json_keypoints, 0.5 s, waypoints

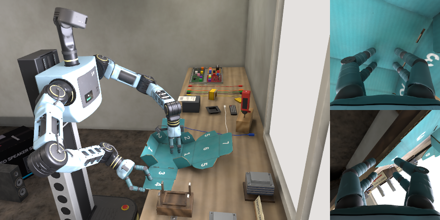R 404 -236 19, 80 -11 -59, 50 68 55, 38, tips 18 -27 131, 19 27 131, -19 27 131, -19 -27 131. L 489 49 18, 0 0 -100, -24 97 0, 38, tips 19 27 131, 19 -27 131, -19 -27 131, -19 26 131. Base. Camera 686 -1113 776, -18 89 -42, 98 17 -6
{"right": {"points": [307.4, -222.2, 89.9, 389.3, -255.3, 3.8, 417.9, -216.4, 35.2], "thumb": [18.3, -26.9, 131.4], "index": [18.6, 26.9, 131.2], "middle": [-18.6, 26.7, 131.1], "ring": [-18.6, -26.7, 131.2]}, "left": {"points": [489.0, 48.3, 137.7, 482.2, 76.8, 17.7, 496.0, 20.3, 17.6], "thumb": [18.7, 27.3, 131.2], "index": [18.6, -27.0, 131.1], "middle": [-18.6, -26.8, 131.1], "ring": [-18.6, 26.1, 131.3]}, "base": [0.0, 0.0, 0.000]}

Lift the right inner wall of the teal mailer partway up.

{"right": {"points": [340.8, -224.4, 156.9, 407.9, -241.8, 54.8, 436.5, -200.2, 82.8], "thumb": [18.3, -26.5, 131.1], "index": [18.6, 26.5, 130.9], "middle": [-18.6, 26.2, 130.9], "ring": [-18.6, -26.4, 131.0]}, "left": {"points": [488.8, 48.2, 128.1, 481.8, 75.8, 8.1, 495.4, 21.1, 8.0], "thumb": [18.7, 25.5, 131.2], "index": [18.6, -27.4, 131.1], "middle": [-18.6, -30.6, 131.9], "ring": [-18.6, 26.6, 131.8]}, "base": [-0.1, -0.1, 0.000]}
